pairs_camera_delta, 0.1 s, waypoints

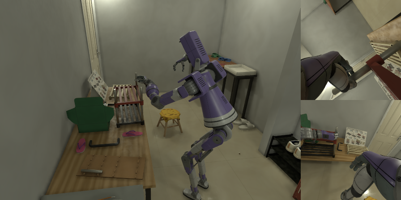R 299 -318 2000, -10 98 16, -94 -14 30, 71, tips 15 4 125, 21 89 125, 4 90 125, -12 90 121. L -139 -207 1932, -92 -16 35, -39 37 -85, 14, tips 15 -31 124, 21 -60 125, 4 -60 126, -13 -59 121. Base. Camera 955, -1 -90 -43

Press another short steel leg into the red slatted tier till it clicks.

R: position x=+0 y=+0 z=+0 grip=+1 thumb thumb_x=+0 thumb_y=+0 thumb_z=+0 index index_x=+0 index_y=+1 index_z=+0 middle middle_x=+0 middle_y=+1 middle_z=+0 ring ring_x=-1 ring_y=+1 ring_z=+0 | L: position x=+1 y=+2 z=+1 grip=-14 thumb thumb_x=+2 thumb_y=-25 thumb_z=-10 index index_x=-1 index_y=+15 index_z=-5 middle middle_x=+0 middle_y=+4 middle_z=-2 ring ring_x=+1 ring_y=+4 ring_z=+0 | base forward=+0 left=+0 turn_left=+0.0
